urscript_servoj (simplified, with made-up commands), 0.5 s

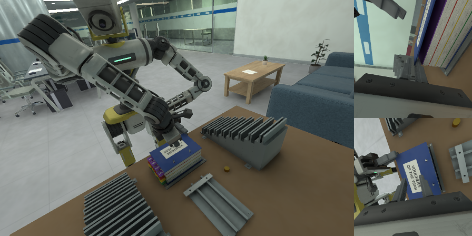R joints 115 1 -146 85 -9 44 -57, 415 14 148, -26 36 -90, 95 -9 -31, 33. L joints 39 34 -112 119 -53 -104 -164, 353 112 95, 99 5 -13, -13 0 -99, 11. Torso joints 465. Base. Camera 823 -216 544, -71 45 -54, 59 80 -11
right: servoj([2.0110, 0.0204, -2.5525, 1.4921, -0.1504, 0.7643, -0.9950])
right: rq_move(179)
left: servoj([0.6732, 0.5850, -1.9619, 2.0730, -0.9242, -1.8174, -2.8580])
left: rq_move(229)
set_torso([0.465])
set_base([0.000, 0.000, 0.0000])

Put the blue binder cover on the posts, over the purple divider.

right: servoj([1.8294, -0.1468, -2.5435, 1.0220, -0.4814, 0.9680, -0.8796])
right: rq_move(162)
left: servoj([0.7473, 0.8004, -2.0471, 2.2183, -0.9523, -1.6558, -2.7721])
left: rq_move(231)
